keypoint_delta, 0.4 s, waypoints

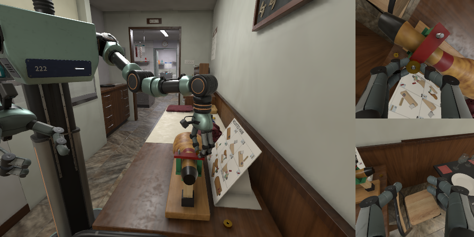R -252 165 277, 79 51 -34, -36 -7 -93, 52, tips 0 -36 145, 12 34 147, -12 34 147. L 84 289 537, 0 100 0, -47 0 89, 18, tips 0 17 145, 12 -18 146, -12 -17 146. Base. Camera 556, 0 30 95, 100 -1 0

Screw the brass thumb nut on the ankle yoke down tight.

R499500500503500504499500496t500500500i500500500m500500500 L501499499526501489473501514t500471484i500525489m500521491 B500500500
